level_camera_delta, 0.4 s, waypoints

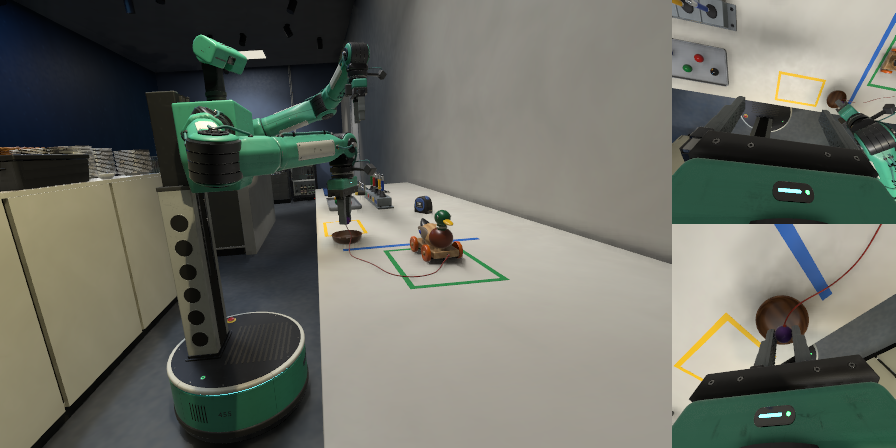R 14 194 913, -1 100 0, -43 -1 -90, 23. L 92 -110 1187, 0 100 0, 7 0 -100, 110. Camera 1062, -2 22 98, 100 7 0

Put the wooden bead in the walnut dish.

R500501502500500500477 L500500500500500500500
